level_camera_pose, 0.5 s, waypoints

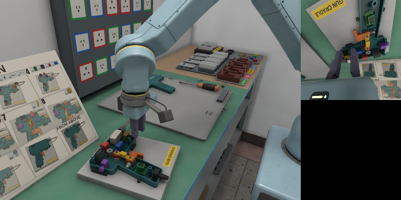R -32 328 453, 0 100 0, -48 0 -88, 22. Base. Camera 414, 1 46 89, 100 -1 0
R492582363500600500452500412022 B500500500

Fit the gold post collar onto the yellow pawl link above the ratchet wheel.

R523582403500600500447500415026
